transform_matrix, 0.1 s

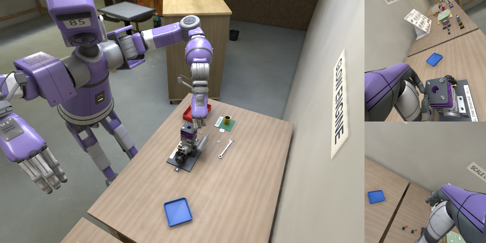R 447 -381 386, 0 0 -100, 100 0 0, 96, tips 15 -12 123, 21 106 124, 4 106 125, -13 107 122. L 509 130 161, -1 1 -100, -62 79 1, 5, tips 17 -33 106, 18 -62 108, 7 -43 74, -10 -40 66. Base. Camera 876 -425 796, -46 58 -68, 79 61 -1
right matrix: 0.000 1.000 0.003 0.447 1.000 0.000 0.000 -0.381 0.000 0.003 -1.000 0.386; gripper: 0.096; thumb: 0.015 -0.012 0.123; index: 0.021 0.106 0.124; middle: 0.004 0.106 0.125; ring: -0.013 0.107 0.122
left matrix: -0.787 -0.617 -0.008 0.509 -0.617 0.787 0.005 0.130 0.003 0.009 -1.000 0.161; gripper: 0.005; thumb: 0.017 -0.033 0.106; index: 0.018 -0.062 0.108; middle: 0.007 -0.043 0.074; ring: -0.010 -0.040 0.066
base: 0.000 0.000 0.000

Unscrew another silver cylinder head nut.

right matrix: 0.000 1.000 0.001 0.447 1.000 0.000 0.000 -0.381 0.000 0.001 -1.000 0.385
left matrix: -0.955 -0.297 -0.006 0.510 -0.297 0.955 0.010 0.130 0.003 0.011 -1.000 0.160; thumb: 0.017 -0.032 0.106; index: 0.018 -0.061 0.108; middle: 0.006 -0.044 0.074
